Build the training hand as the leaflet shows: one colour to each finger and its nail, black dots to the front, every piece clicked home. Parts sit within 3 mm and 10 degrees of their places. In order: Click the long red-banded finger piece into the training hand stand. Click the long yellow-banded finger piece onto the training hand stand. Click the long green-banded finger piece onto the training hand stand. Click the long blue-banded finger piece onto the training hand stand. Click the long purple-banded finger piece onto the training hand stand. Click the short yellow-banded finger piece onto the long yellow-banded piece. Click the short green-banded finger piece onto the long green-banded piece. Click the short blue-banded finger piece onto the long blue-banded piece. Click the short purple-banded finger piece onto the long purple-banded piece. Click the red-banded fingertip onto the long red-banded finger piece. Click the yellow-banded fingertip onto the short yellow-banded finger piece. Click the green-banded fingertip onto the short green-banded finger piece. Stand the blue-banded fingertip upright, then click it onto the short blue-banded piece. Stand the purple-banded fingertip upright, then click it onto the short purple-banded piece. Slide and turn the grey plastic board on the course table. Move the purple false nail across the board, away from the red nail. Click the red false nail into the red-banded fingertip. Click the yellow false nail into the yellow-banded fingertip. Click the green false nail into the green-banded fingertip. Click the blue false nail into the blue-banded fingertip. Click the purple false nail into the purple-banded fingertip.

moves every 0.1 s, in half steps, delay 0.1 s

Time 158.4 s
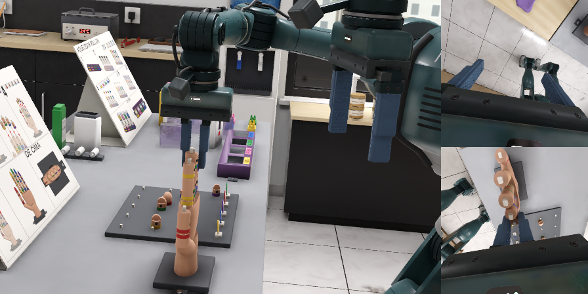C516 R495586516499600500400500510015e519535588 L541552432500600500481500598110e613504410

hold
R500512500
R500508500
R500502500
R500498500
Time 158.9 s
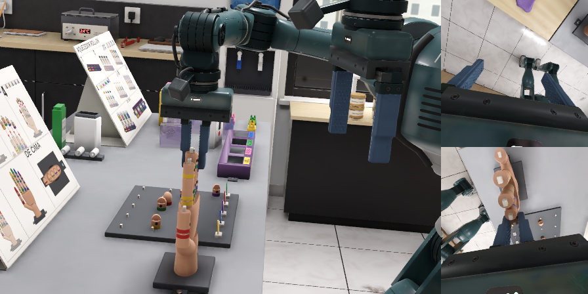C516 R495586516499600500400500510015e519535588 L541552432500600500481500598110e613504410

hold
hold
R500498500500500500514
hold
